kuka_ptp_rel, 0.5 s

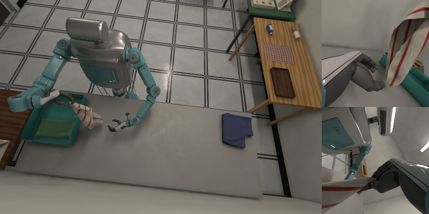R joints 83 14 -28 64 119 -104 -82, 463 -52 1372, 5 67 -74, -73 53 43, 0, tips 16 40 123, 21 55 125, 4 56 124. L joints 34 36 -54 73 -49 42 159, 454 80 958, -34 -86 -37, -93 37 0, 42, tips 15 -18 125, 21 -75 126, 4 -75 125. Torso joints 430. Base. Camera 774 450 2195, -39 2 -92, -10 99 6

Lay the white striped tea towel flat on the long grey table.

R: GRIP(0.0)
L: PTP_REL {A1 1.07, A2 -1.48, A3 -1.10, A4 -1.27, A5 -0.88, A6 0.39, A7 -0.39}
L: GRIP(44.2)
L: SET_index({index_x 0.0, index_y -1.6, index_z 0.0})
L: SET_middle({middle_x 0.0, middle_y -1.1, middle_z 0.0})
